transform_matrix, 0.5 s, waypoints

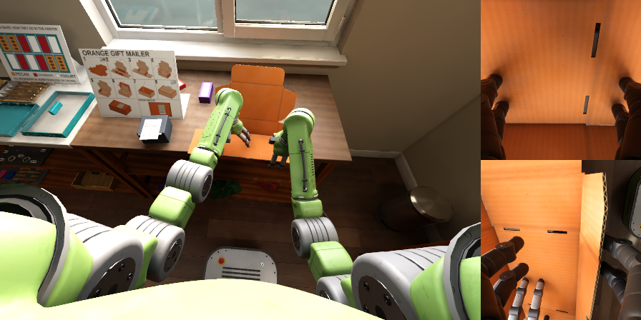R 524 -107 61, 23 10 -97, -97 7 -22, 84, tips 18 -50 147, 18 50 147, -18 53 147, -18 -49 147. L 616 81 16, 11 -1 -99, 8 100 0, 126, tips 18 75 146, 18 -75 146, -18 -74 147, -18 74 147. Base. Head 4 59. Camera 97 5 702, 51 4 -86, 8 -100 0
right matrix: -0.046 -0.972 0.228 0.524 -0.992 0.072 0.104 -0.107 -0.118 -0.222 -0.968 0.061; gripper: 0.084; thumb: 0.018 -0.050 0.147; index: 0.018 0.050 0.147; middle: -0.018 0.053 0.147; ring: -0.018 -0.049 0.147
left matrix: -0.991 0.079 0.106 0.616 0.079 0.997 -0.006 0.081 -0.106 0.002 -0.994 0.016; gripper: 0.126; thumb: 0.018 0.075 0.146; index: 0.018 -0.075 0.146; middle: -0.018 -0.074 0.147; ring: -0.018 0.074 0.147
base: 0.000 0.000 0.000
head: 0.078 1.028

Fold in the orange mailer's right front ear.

right matrix: -0.057 -0.998 0.031 0.518 -0.930 0.065 0.361 -0.186 -0.362 -0.008 -0.932 0.028; index: 0.018 0.050 0.146; middle: -0.018 0.050 0.147; ring: -0.018 -0.050 0.147
left matrix: -0.991 0.087 0.104 0.614 0.087 0.996 -0.009 0.082 -0.104 0.000 -0.995 0.004; gripper: 0.119; thumb: 0.018 0.068 0.149; index: 0.018 -0.066 0.149; ring: -0.018 0.073 0.147
head: 0.078 1.026
